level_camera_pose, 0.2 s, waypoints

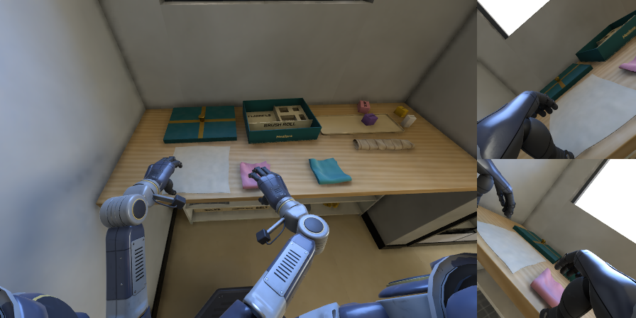R 62 517 337, -26 79 55, -34 -61 72, 73, tips 15 3 124, 21 91 126, 4 91 125, -12 92 122, -27 91 108. L -215 503 364, 3 91 41, -7 41 -91, 79, tips 15 0 125, 21 -94 125, 4 -94 126, -13 -94 121, -28 -95 107. Base. Camera 1416, 0 74 67, 100 0 0
R516629334474579555466439572073t500500500i500500500m500500500r500500500l500500500 L446626341503591541493541409079t500500500i500500500m500500500r500500500l500500500 B500500500

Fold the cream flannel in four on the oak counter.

R508629335475581554467441573073l500502500 L443627340504589544494545411079l500500499
